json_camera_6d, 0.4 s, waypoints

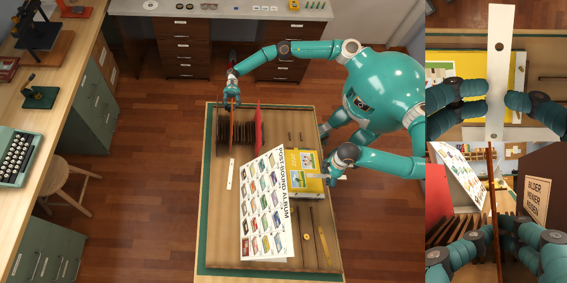R 97 -173 1356, -7 88 -47, -100 -6 3, 0, tips 0 -8 144, 12 7 146, -12 8 146. L 488 150 1110, 7 47 88, -8 88 -47, 14, tips 0 16 129, 12 -15 130, -12 -15 130. Base. Camera 2002, 0 -48 -88
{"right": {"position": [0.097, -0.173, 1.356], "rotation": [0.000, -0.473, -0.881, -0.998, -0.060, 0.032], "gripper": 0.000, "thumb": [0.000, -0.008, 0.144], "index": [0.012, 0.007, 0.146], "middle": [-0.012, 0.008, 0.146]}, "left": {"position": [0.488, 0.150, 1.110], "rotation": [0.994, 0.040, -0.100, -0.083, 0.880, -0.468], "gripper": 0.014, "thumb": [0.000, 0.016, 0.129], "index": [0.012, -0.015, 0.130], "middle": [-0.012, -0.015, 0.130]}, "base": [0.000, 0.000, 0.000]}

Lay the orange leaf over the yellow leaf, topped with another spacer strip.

{"right": {"position": [0.097, -0.173, 1.356], "rotation": [0.000, -0.473, -0.881, -0.998, -0.059, 0.032], "gripper": 0.000, "thumb": [0.000, 0.015, 0.131], "index": [0.012, -0.012, 0.136], "middle": [-0.012, -0.011, 0.137]}, "left": {"position": [0.491, 0.154, 1.106], "rotation": [0.996, 0.013, -0.092, -0.055, 0.879, -0.473], "gripper": 0.000, "thumb": [0.000, 0.013, 0.128], "index": [0.012, -0.012, 0.129], "middle": [-0.012, -0.012, 0.129]}, "base": [0.000, 0.000, 0.000]}
